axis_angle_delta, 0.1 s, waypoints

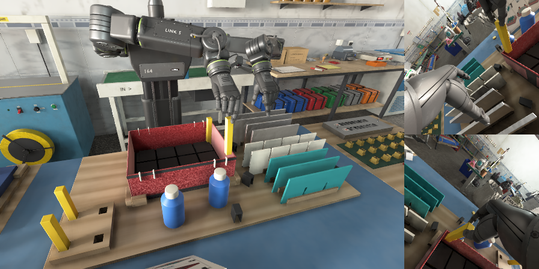R 590 128 238, 6 4 -100, 100 0 6, 6, tips 13 27 104, 13 53 105, 6 38 52, -9 36 47, -17 32 45. L 494 284 208, 0 0 -100, -100 0 0, 61, tips 13 11 103, 13 -89 104, 5 -37 62, -8 -34 56, -18 -33 50. Base. Camera 1034 -86 482, -82 25 -52, 28 96 1

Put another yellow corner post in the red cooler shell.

right position: 0.2 0.3 -3.5; rotation: 0.02 1.00 0.03 1.3; gripper: 0.0; thumb: 0.2 1.3 -0.4; index: 0.2 -1.2 -0.4; middle: 0.0 0.0 0.0; ring: 0.1 -0.1 0.0; little: 0.0 0.0 0.0
left position: 0.1 -0.1 0.0; rotation: 0.93 -0.37 -0.02 0.1; gripper: 6.1; thumb: 0.0 0.0 0.0; index: 0.0 0.0 0.0; middle: 0.0 0.0 0.1; ring: 0.0 0.0 0.0; little: 0.0 0.0 0.0
base: 0.1 0.0 -0.1
